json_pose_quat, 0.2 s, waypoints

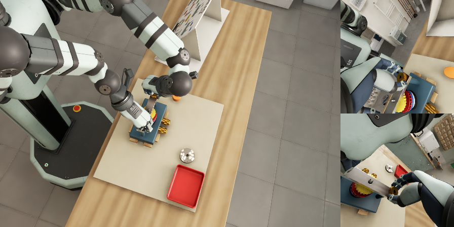R 471 -55 131, 0 0 -100, 96 -29 0, 19, tips 12 23 104, 21 54 105, 5 56 106, -9 36 47. L 470 66 129, -1 -1 -100, 94 -34 0, 19, tips 12 -22 104, 21 -55 106, 4 -54 105, -9 -36 47. Base. Camera 624 -368 936, -9 42 -90, 95 31 5
{"right": {"position": [0.471, -0.055, 0.131], "rotation": [0.000, -0.803, -0.597, -0.002], "gripper": 0.019, "thumb": [0.012, 0.023, 0.104], "index": [0.021, 0.054, 0.105], "middle": [0.005, 0.056, 0.106], "ring": [-0.009, 0.036, 0.047]}, "left": {"position": [0.470, 0.066, 0.129], "rotation": [0.002, 0.820, 0.572, -0.007], "gripper": 0.019, "thumb": [0.012, -0.022, 0.104], "index": [0.021, -0.055, 0.106], "middle": [0.004, -0.054, 0.105], "ring": [-0.009, -0.036, 0.047]}, "base": [0.000, 0.000, 0.000]}

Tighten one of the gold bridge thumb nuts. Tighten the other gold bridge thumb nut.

{"right": {"position": [0.469, -0.057, 0.131], "rotation": [0.004, -0.797, -0.604, 0.001], "gripper": 0.020, "thumb": [0.012, 0.022, 0.104], "index": [0.021, 0.055, 0.105], "middle": [0.006, 0.056, 0.105]}, "left": {"position": [0.471, 0.067, 0.131], "rotation": [0.002, 0.815, 0.579, -0.002], "gripper": 0.020, "index": [0.021, -0.056, 0.106], "middle": [0.004, -0.055, 0.105]}}
